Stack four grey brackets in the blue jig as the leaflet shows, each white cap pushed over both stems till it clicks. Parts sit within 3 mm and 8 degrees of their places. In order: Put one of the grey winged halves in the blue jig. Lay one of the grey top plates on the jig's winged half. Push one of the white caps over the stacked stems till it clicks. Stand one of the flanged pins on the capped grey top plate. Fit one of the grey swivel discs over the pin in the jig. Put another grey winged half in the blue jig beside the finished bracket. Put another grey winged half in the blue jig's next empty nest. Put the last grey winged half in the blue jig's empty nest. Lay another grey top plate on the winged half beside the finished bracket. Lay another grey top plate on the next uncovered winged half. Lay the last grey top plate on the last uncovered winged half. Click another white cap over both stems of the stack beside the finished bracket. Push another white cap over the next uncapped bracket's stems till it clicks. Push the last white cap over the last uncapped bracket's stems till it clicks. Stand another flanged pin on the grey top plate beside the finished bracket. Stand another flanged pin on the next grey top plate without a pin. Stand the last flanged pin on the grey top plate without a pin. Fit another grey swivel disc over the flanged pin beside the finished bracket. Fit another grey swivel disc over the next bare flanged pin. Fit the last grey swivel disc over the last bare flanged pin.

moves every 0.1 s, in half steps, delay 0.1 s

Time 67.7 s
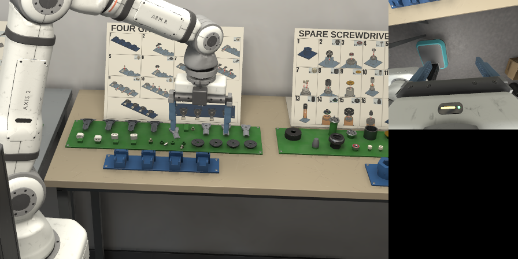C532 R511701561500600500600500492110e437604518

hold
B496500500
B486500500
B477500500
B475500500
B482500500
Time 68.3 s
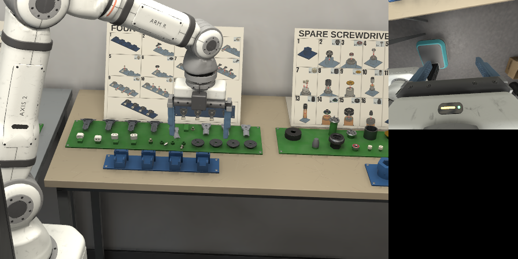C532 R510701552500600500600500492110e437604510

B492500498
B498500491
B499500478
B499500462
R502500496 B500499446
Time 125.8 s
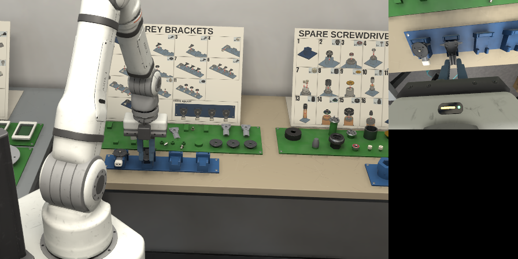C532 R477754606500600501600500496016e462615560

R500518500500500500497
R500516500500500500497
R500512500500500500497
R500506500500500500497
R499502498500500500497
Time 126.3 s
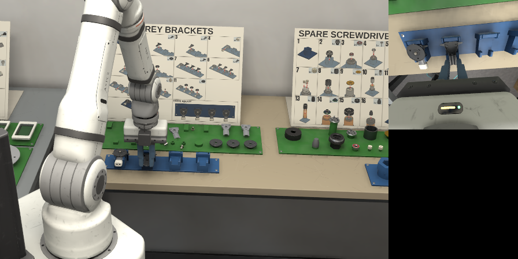C532 R477758606500600501600500496016e463617563

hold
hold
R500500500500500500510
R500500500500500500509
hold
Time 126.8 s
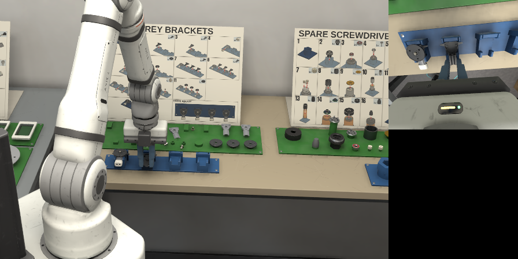C532 R477758606500600501600500496022e463617563

R500500500
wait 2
R500490500
R498478501500500500505
R497468510
R493466521
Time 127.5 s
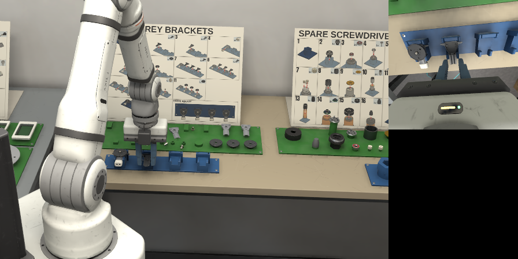C532 R477755606500600501600500496025e462615561

R486474547
R479486570
R474494589
R473496598
R474498587
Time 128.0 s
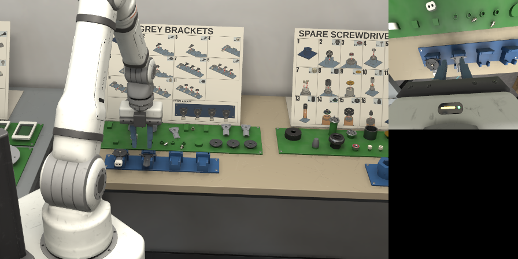C532 R472750623500600501600500496030e458619568

R479500570
R486500547
R489500531
R491500530
R490502539
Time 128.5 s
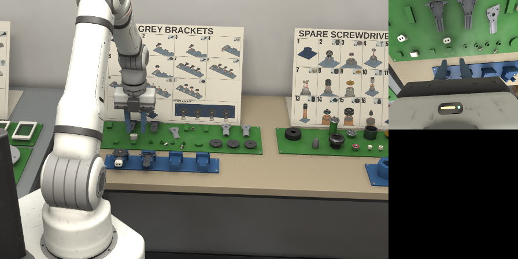C532 R467750638500600501600500496030e456624575

R485506555
R481510566
R482512558
R486510544
R491506527
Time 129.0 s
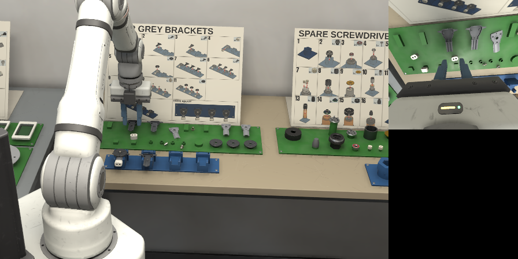C532 R463752653500600501600500496030e455631583

R495502517
R498500507
R500500503
hold
hold
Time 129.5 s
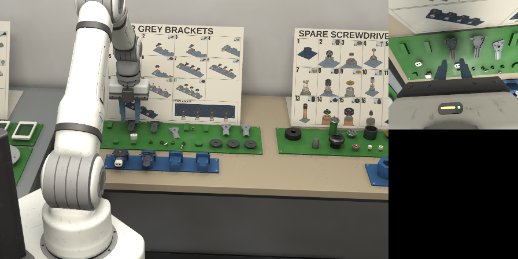C532 R462753656500600501600500496030e454633585

hold
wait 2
R500508500
R498518501
R498528501
R501532502
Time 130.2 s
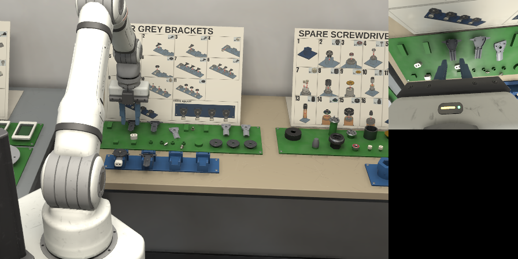C532 R462756656500600501600500496030e454635586

R500526500
R500516500
hold
hold
R500500500500500500483
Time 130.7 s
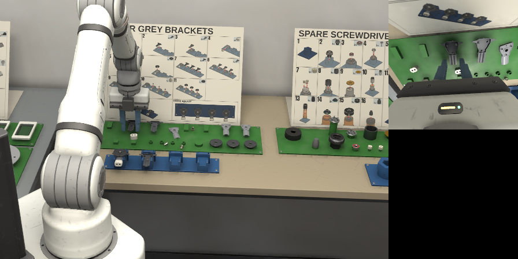C532 R462760656500600501600500496030e455637588

hold
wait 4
R500500500500500500497
R500498500500500500497
R500498500500500500497
hold
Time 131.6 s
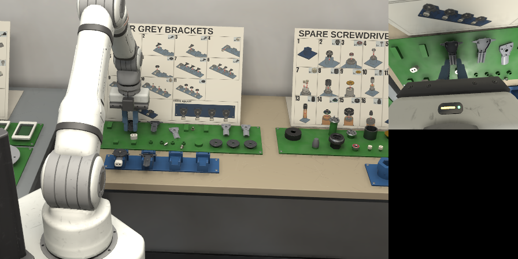C532 R462760656500600501600500496016e455637588

R500500500500500500497
R500500500500500500497
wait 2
R500488500
R502476496
R507462487
R519456472
R535456447
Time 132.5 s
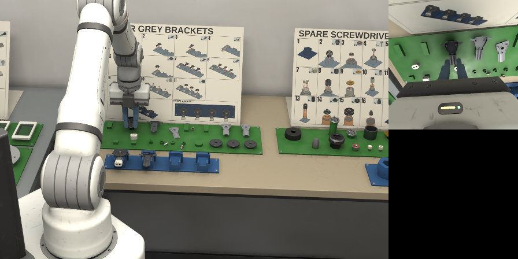C532 R464755654500600501600500496016e455632584

R550464425
R562478405
R569490397
R571498393
R569502394
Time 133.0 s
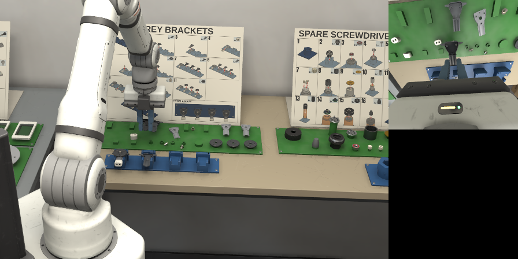C532 R479748632500600501600500496016e463620568

R564506401
R559512413
R545516431
R533514451
R519510470
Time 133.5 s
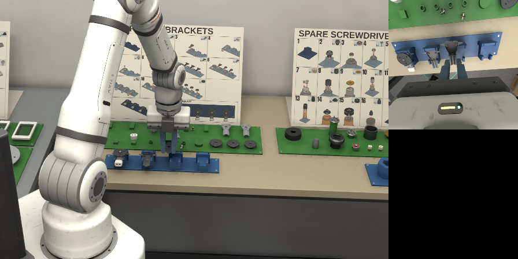C532 R493751609500600501600500496016e470616559

R512506483
R505504491
hold
R502500499
hold
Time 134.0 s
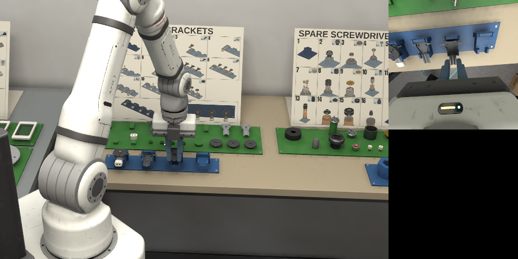C532 R496752605500600501600500496016e471616558

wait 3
R500508500
R500516500
R500520500
R500518500
R502516499
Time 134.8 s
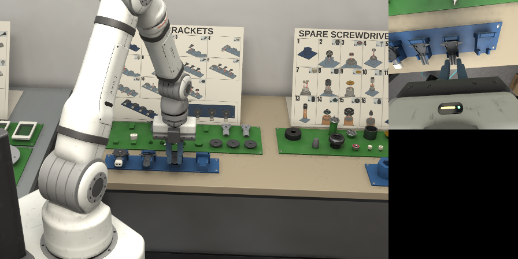C532 R496755605500600501600500496016e472618561

R502514499
hold
R500502500
hold
hold
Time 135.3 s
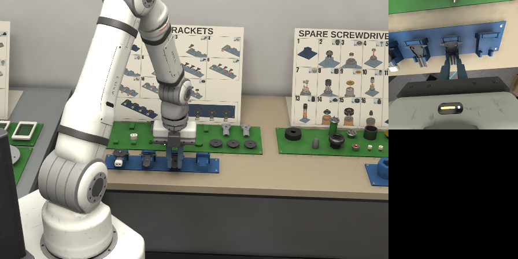C532 R496758605500600501600500496016e473619562

R500500500500500500510
R500500500500500500509
hold
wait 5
R500490500
R498478501500500500505
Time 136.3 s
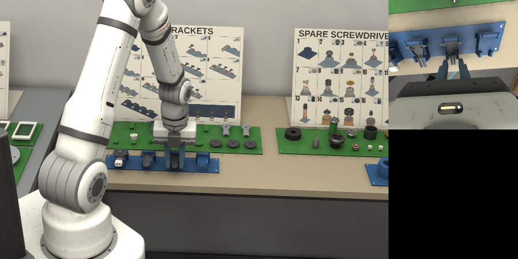C532 R496758605500600501600500496025e473619562

R496468508
R492466522
R484474548
R476486570
R469494590
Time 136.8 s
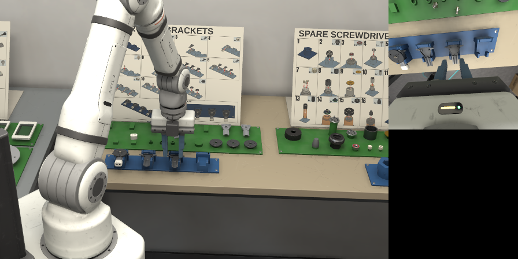C532 R493750615500600501600500496030e469618562

R467498597
R470498588
R476500570
R484500548
R489500531
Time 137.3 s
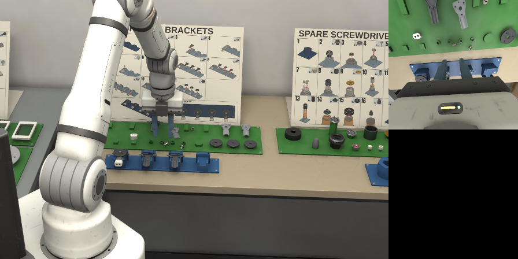C532 R486750634500600500600500496030e466624573

R489500531
R487502538
R481506553
R478508563
R480510559
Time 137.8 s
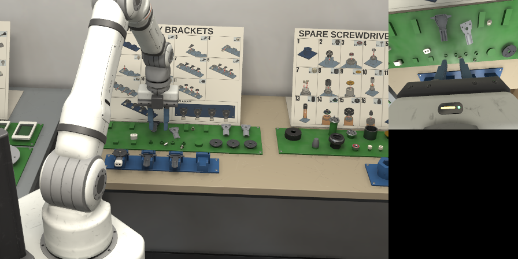C532 R482751645500600501600500496030e464630580

R485510545
R490508529
R495504517
R498500507
R500500503
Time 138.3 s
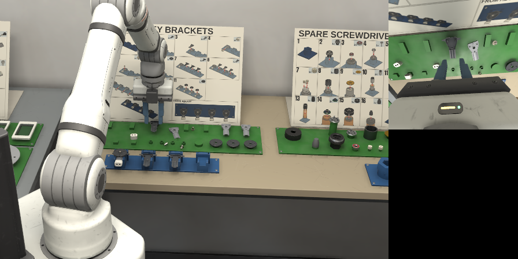C532 R480753654500600501600500496030e463634584

R498500501
hold
hold
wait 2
R500508500
R500518500
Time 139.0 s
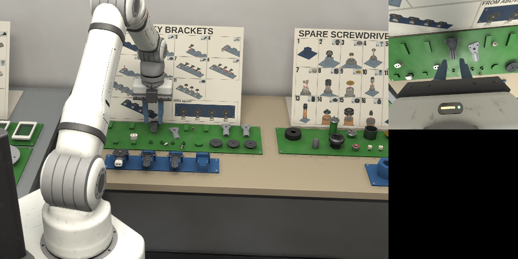C532 R479753655500600501600500496030e463634585

R500528503500502500500
R500530503
R500526500
R500516500
R500506500
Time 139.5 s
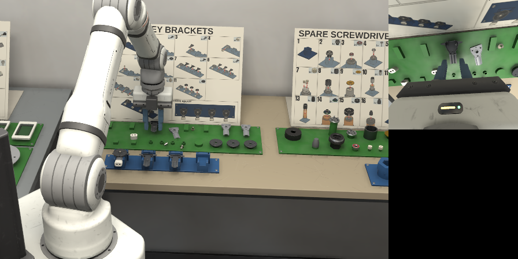C532 R479760655500600501600500495030e464638588

hold
R499500498500500500483
hold
R500500500
hold
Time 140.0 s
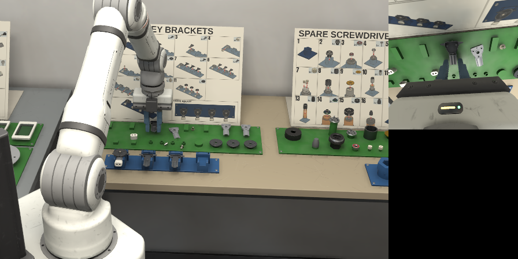C532 R479760655500600501600500495017e464638588

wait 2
R500500500500500500497
R500500500500500500497
R500500500500500500497
hold
R500500500500500500497
R500500500500500500497
R500500500500500500497
R500500500500500500497
R500500500500500500497
R500500500500500500497
R499498498500500500497
R499488498500500500497
R500476497500500500497
R509462488500500500497
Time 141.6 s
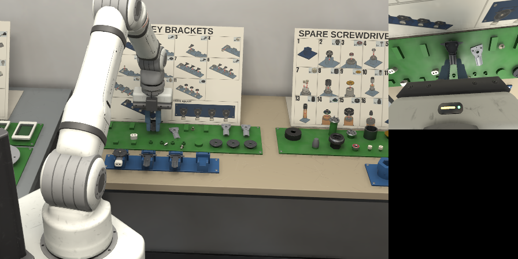C532 R479758655500600501600500495016e463637587

R522454473500500500497
R539456446500500500497
R553464422500500500497
R565478405500500500497
R572490397499500498497
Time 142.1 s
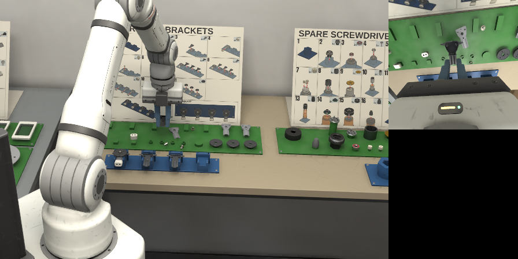C532 R490748639500600501600500495016e468626574

R575498395497500500497
R575502395498500501497
R570508401500500500497
R563512412499498498497
R548514432499498498497
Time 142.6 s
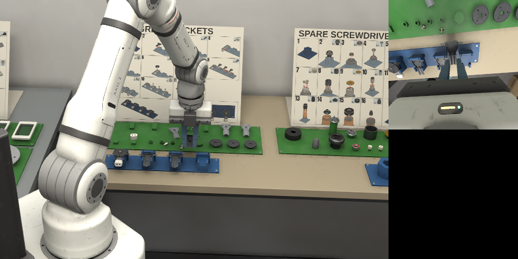C532 R509749613500600501600500496016e477619561

R534516450499500498497
R522512470
R512506483
R507502492
hold
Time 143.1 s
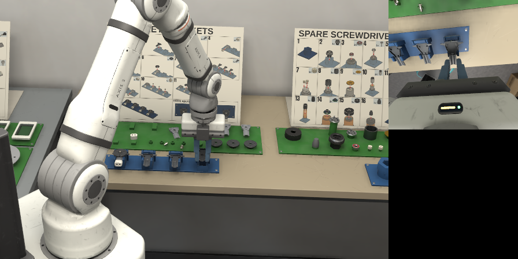C532 R515752605501600501600499496016e480619558

R502500499500500500497
R500500500500500500497
R500500500500500500497
R500500500500500500497
R500500500500500500497
R500500500500500500497
R500500500500500500497
R500500500500500500497
R500500500500500500497
R500506500500500500497
R499514498500500500497
R499520498500500500497
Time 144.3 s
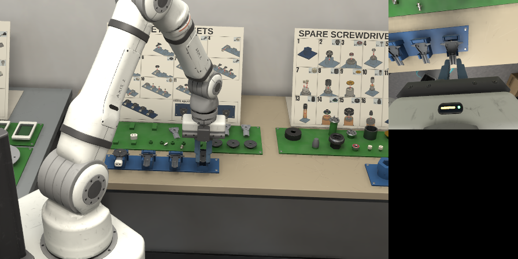C532 R515754604501600501600500496016e481620559

R500518500500500500497
R500516500500500500497
R500514500500500500497
R500508500500500500497
R500502500500500500497
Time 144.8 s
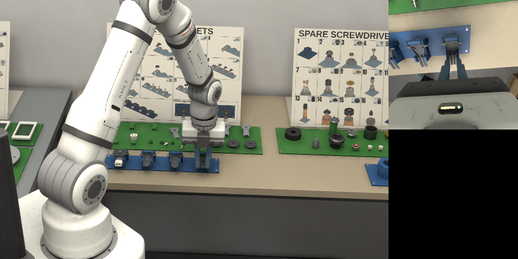C532 R515758604500600500600500496016e483622561

hold
hold
R500500500500500500510
R500500500500500500509
hold
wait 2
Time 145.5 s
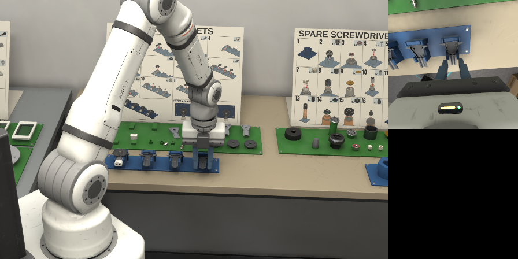C532 R515758604500600500600500496025e483622561

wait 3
R500490500
R500478500500500500515
R503468508
R506466521
R515474544
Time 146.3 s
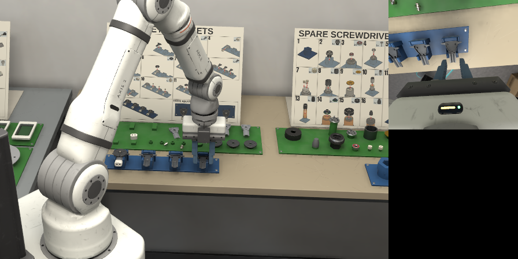C532 R516752606501600501600499496040e481620559

R522486567
R529494589
R532498602
R532498602
R529500592
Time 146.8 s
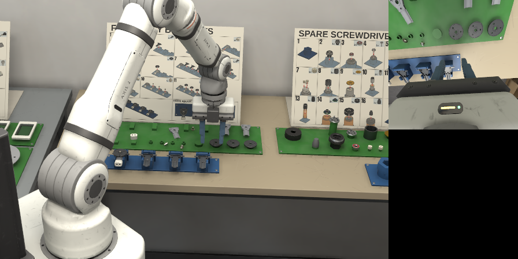C532 R523750629500600500600500496040e484629570

R524500573
R518500555
R511498537
R508500527
R510502533
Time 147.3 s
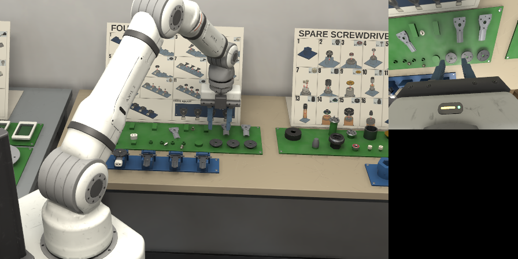C532 R528750643500600500600500496040e487638578

R514502547
R520508561500502500500
R523512568
R520514561
R513512543
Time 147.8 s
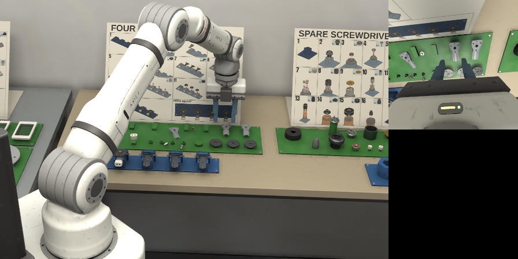C532 R533752658500600500600500495040e490651587

R507506525
R504504515
R502502509
hold
hold
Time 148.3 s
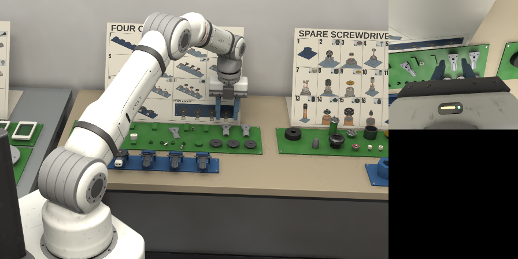C532 R534754662500600500600500495040e491656589

hold
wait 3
R500508500
R500518500
R500528500500498500500
R500532500
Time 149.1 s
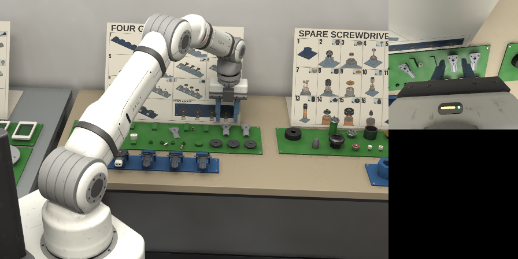C532 R534758662500600500600500496040e491657590

R500526500
R500516500
R499506498
R499502498
hold
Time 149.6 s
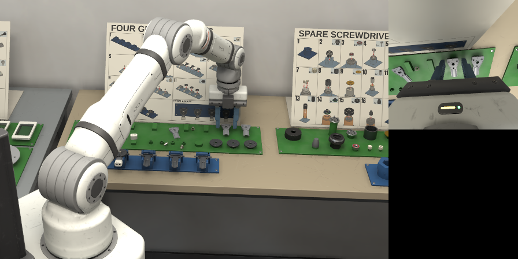C532 R534761662500600500600500496040e492659591

R500498500500500500480
hold
R500500500
hold
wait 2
R500490500500500500492
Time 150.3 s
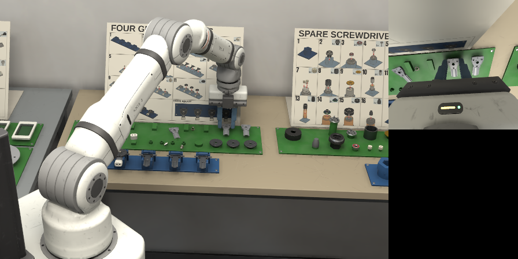C532 R534761662500600500600500496028e492659591

R497476500
R488460491
R475452479
R452454459
R431460442
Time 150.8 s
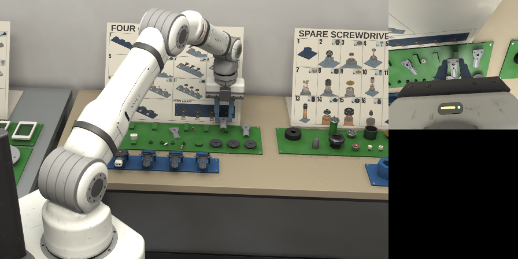C532 R529752658500600501600500496028e488648586

R415474427
R404488420
R402498417
R402498417
R403500419
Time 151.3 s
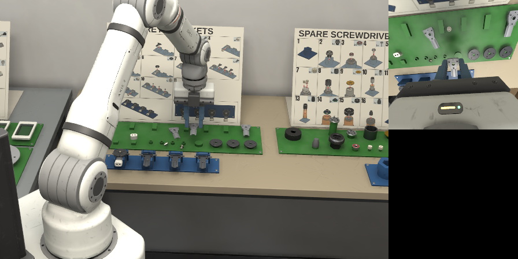C532 R504748638501600501600499496028e474627574

R404502420
R411506425
R421510432500500503500
R438512447
R455512462
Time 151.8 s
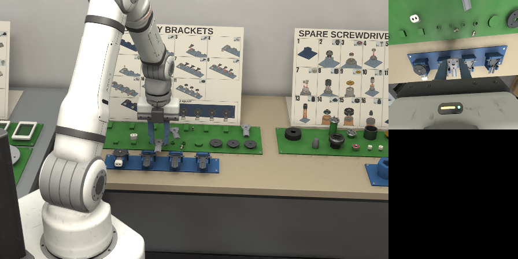C532 R482750619500600501600500496028e463618564

R471508477
R483506488
R493502495
R498500497
hold
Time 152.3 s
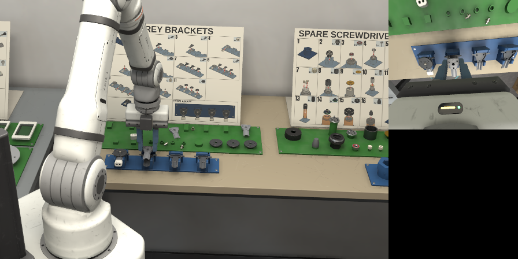C532 R477751616500600501600500496028e462617563

R500500500
hold
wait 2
R500506500500498500500
R500514500
R501518502
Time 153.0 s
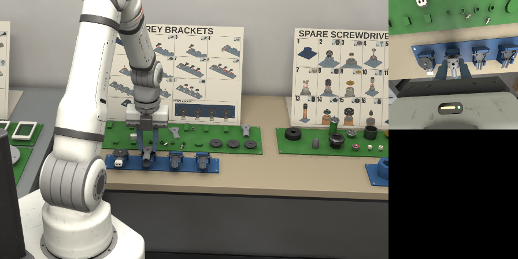C532 R477752616500600501600500497028e462617564

R500516500
R500514500
R500512500
R500508500
hold
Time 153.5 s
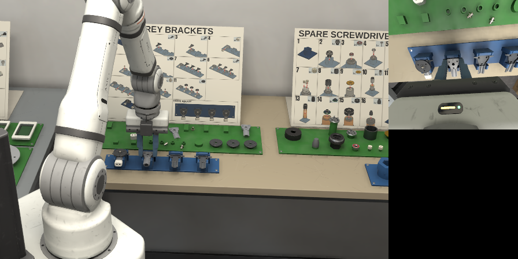C532 R478756616500600501600500497028e463619567

hold
R500502500500500500510
R500502500500500500509
hold
hold
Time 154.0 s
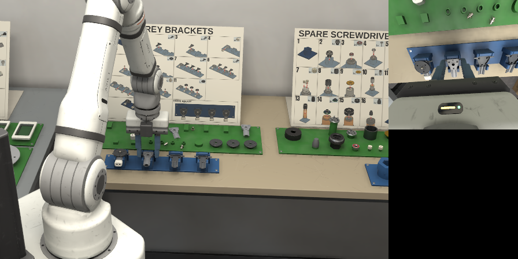C532 R478757616500600501600500497037e463619567

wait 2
R499488498
R500476500500500500503
R511468507
R525468516
R546480530
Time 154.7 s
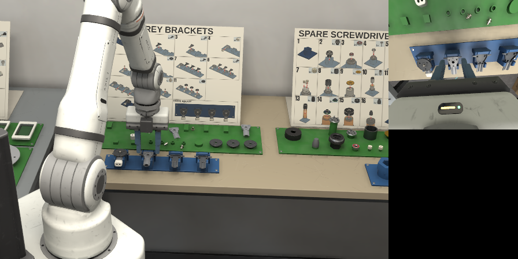C532 R479752617500600501600500497040e463617564

R568492544
R589500557
R600500566
R605500568
R606500569500502497500
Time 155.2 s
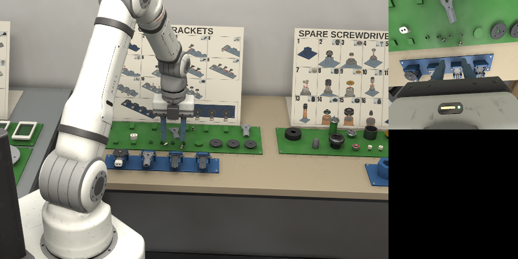C532 R500750631499600500600501497040e474626572

R607500568
R607500568
R606500569
R604502571
R599506564
